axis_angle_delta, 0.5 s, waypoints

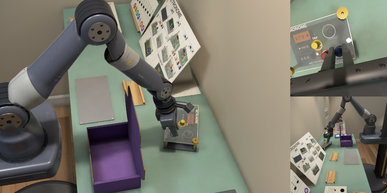R 586 16 71, 30 -10 -95, -31 -95 0, 19. Base. Camera 290 -728 1054, 16 68 -71, 98 -21 3

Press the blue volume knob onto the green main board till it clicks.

position: 0.1 -0.1 -1.8; gripper: 0.0
base: 0.0 0.0 0.0
